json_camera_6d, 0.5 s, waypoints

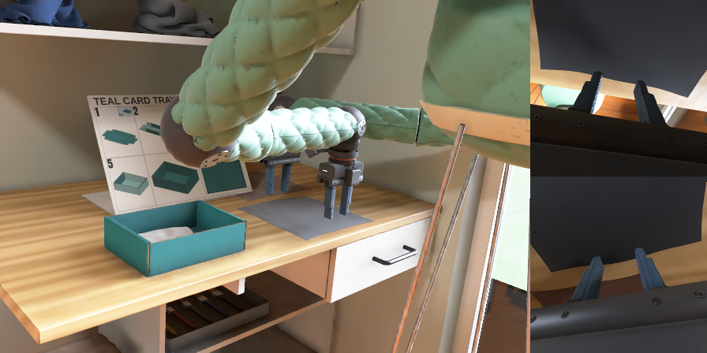R 32 33 1399, -7 97 25, -75 12 -65, 45. L 170 84 1240, -7 97 25, 75 -11 65, 45. Base. Camera 1221, 7 -97 -25
{"right": {"position": [0.032, 0.033, 1.399], "rotation": [0.659, 0.235, -0.715, -0.749, 0.115, -0.653], "gripper": 0.045}, "left": {"position": [0.170, 0.084, 1.240], "rotation": [-0.657, -0.233, 0.717, 0.750, -0.109, 0.653], "gripper": 0.045}, "base": [0.000, 0.000, 0.000]}

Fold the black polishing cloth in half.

{"right": {"position": [0.031, 0.060, 1.406], "rotation": [0.659, 0.235, -0.715, -0.749, 0.114, -0.652], "gripper": 0.045}, "left": {"position": [0.170, 0.110, 1.256], "rotation": [-0.657, -0.236, 0.716, 0.751, -0.112, 0.651], "gripper": 0.045}, "base": [0.000, 0.000, 0.000]}
